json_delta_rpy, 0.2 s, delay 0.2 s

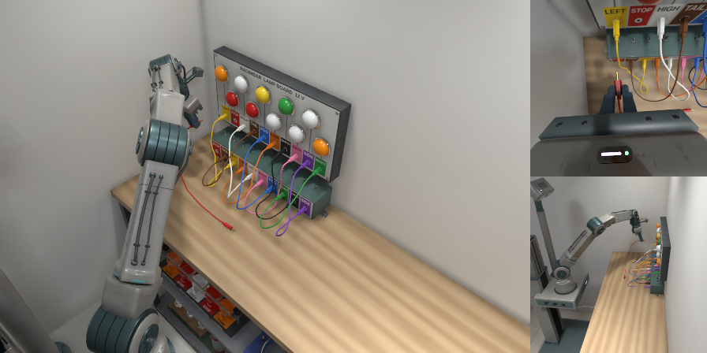R 582 414 196, 33 2 -94, 7 -100 0, 12. Base. Camera -45 -487 960, 53 51 -68, 69 -72 1

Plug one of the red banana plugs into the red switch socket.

{"arm": {"position": {"x": 6.0, "y": 0.5, "z": -41.9}, "rotation": {"roll": 0.1, "pitch": -0.1, "yaw": -0.6}, "grip": 0.00}}
